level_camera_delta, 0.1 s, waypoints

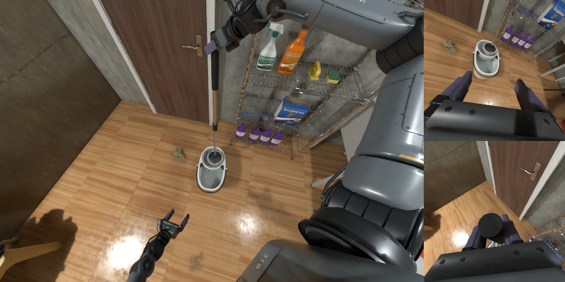R 1 297 581, -54 66 51, 68 -1 73, 36. L -187 932 30, 37 58 73, 93 -25 -27, 94. Base. Camera 1606, 0 87 49, 100 0 0

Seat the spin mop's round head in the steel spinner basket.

R501503500500500502464 L500499500 B500500500
